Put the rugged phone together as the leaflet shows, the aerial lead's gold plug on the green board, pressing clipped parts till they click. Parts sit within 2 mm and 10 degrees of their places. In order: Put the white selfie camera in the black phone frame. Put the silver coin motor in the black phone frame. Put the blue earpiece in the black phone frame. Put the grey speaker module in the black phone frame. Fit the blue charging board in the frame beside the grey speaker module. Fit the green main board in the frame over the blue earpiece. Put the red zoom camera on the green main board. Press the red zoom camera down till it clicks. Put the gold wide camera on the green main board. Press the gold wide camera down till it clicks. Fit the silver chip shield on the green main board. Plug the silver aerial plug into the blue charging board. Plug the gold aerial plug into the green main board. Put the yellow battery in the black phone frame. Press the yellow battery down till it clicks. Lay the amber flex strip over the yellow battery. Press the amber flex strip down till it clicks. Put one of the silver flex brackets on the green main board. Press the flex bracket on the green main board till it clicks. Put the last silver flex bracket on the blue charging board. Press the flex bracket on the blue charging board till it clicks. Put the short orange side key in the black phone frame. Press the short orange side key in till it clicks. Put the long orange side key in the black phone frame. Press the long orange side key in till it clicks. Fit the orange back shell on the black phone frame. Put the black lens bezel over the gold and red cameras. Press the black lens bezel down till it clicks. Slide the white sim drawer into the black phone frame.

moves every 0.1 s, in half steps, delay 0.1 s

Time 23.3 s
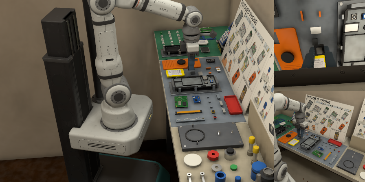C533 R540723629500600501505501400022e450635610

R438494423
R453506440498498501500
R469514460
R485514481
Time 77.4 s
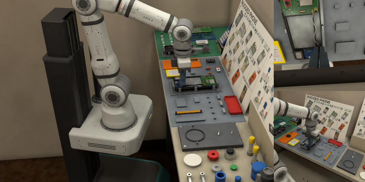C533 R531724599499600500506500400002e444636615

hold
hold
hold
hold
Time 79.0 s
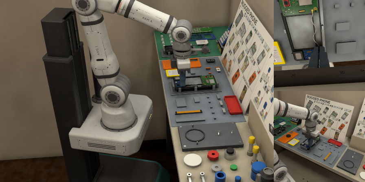C533 R531725599501600500505500400002e443636615

R500506500
R500506500
hold
hold
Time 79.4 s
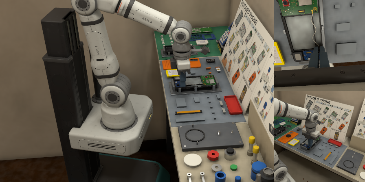C533 R531726599501600500506500400002e443636615

hold
hold
hold
hold
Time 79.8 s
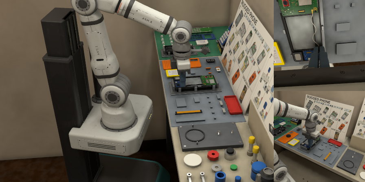C533 R531726599501600500506500400002e443636615

hold
hold
hold
R500500500
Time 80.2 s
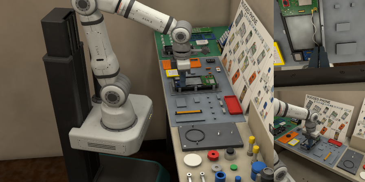C533 R531726599501600500506500400002e443636615

R500498500
hold
hold
hold
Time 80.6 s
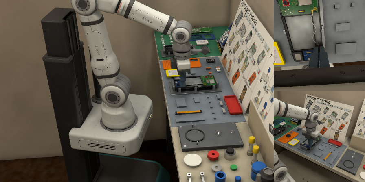C533 R531726599501600500506500400002e443636615

hold
hold
hold
R500502500
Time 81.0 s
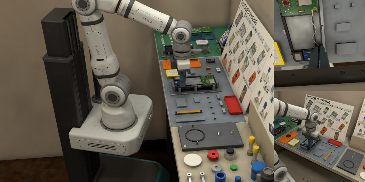C533 R531726599501600500506500400002e443636615

hold
hold
hold
R500502500500500500511
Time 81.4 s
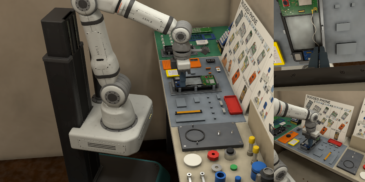C533 R531726599501600500506500400002e443636615

hold
hold
hold
R500496500
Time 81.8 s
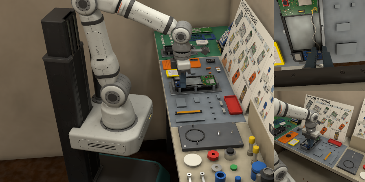C533 R531726599501600500506500400013e443636615

R500488500
R506480501
R517472503500502500500
R539474505498506501500
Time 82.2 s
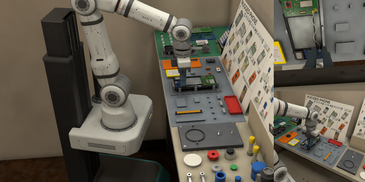C533 R532722600501600500505500400013e443636615

R565478508499510503500
R578488509501510502500
R573500509501510502500
R555508507500508500500
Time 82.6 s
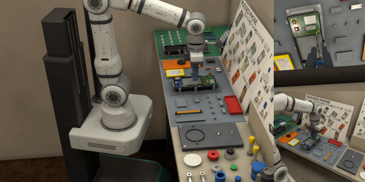C533 R547719601499600500498500400013e458635612

R534514504500506500500
R514512503
hold
hold
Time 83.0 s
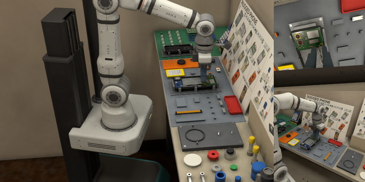C533 R551721602499600500495500400013e463635612

R500500500
hold
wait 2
R500510500500494500500
R502520499500490500500
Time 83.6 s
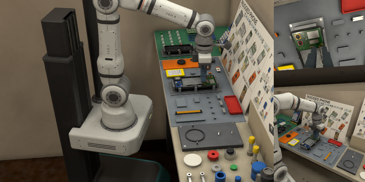C533 R551722602500600500496500400013e463635612

R502520499
R499516498
hold
R500502500
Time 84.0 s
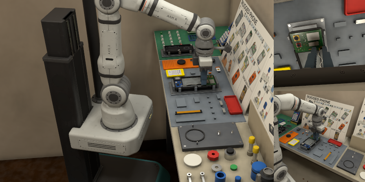C533 R551726602499600500500500400013e465635611

hold
hold
hold
R500500500500500500487
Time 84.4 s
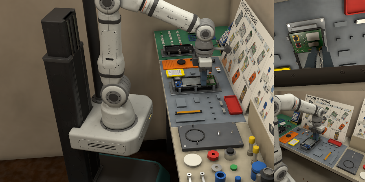C533 R552726602499600500500500400013e465635611

hold
hold
hold
hold
